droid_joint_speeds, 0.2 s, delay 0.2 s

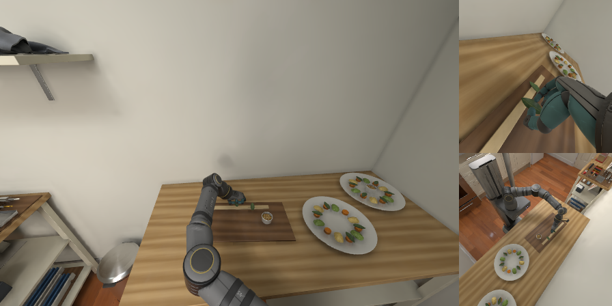R joints -57 86 -88 68 49 77 87, 582 64 51, 15 -2 -99, -1 -100 2, 7, tips 14 24 90, 15 51 91, 5 36 59. Torso joints 534. Base. Camera 30 152 688, 85 -8 -52, -9 -100 0

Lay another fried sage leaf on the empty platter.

[0.15, -1.15, 0.49, 1.16, 0.67, -1.55, -2.68, 0.94, 0.000, 0.000, 0.000, 0.000, 0.000, 0.000, 0.000, 0.000, 0.000, 0.000, 0.000, 0.000, 0.00]
